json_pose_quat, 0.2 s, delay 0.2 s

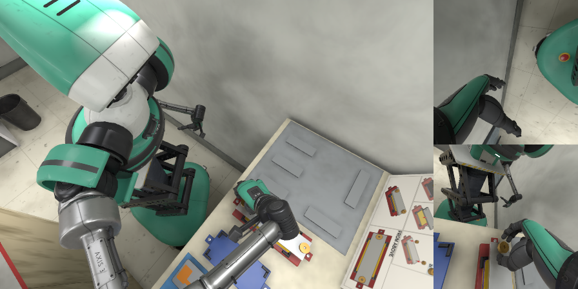R 426 -157 918, 0 0 -100, -53 85 0, 36, tips 15 22 124, 24 73 126, 6 73 125, -10 40 66, -21 39 60. L 96 308 605, -80 -2 -60, -51 -51 69, 96, tips 15 12 123, 21 -106 124, 4 -106 125, -13 -107 122, -28 -104 102. Base. Camera 385 -340 1574, -10 50 -86, 99 13 -4
{"right": {"position": [0.426, -0.157, 0.918], "rotation": [0.002, -0.277, 0.961, 0.001], "gripper": 0.036, "thumb": [0.015, 0.022, 0.124], "index": [0.024, 0.073, 0.126], "middle": [0.006, 0.073, 0.125], "ring": [-0.010, 0.040, 0.066], "little": [-0.021, 0.039, 0.060]}, "left": {"position": [0.096, 0.308, 0.605], "rotation": [0.228, 0.778, -0.441, -0.385], "gripper": 0.096, "thumb": [0.015, 0.012, 0.123], "index": [0.021, -0.106, 0.124], "middle": [0.004, -0.106, 0.125], "ring": [-0.013, -0.107, 0.122], "little": [-0.028, -0.104, 0.102]}, "base": [0.000, 0.000, 0.000]}

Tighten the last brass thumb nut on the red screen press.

{"right": {"position": [0.425, -0.157, 0.918], "rotation": [-0.001, -0.652, 0.758, 0.000], "index": [0.024, 0.073, 0.125], "ring": [-0.010, 0.040, 0.065]}}
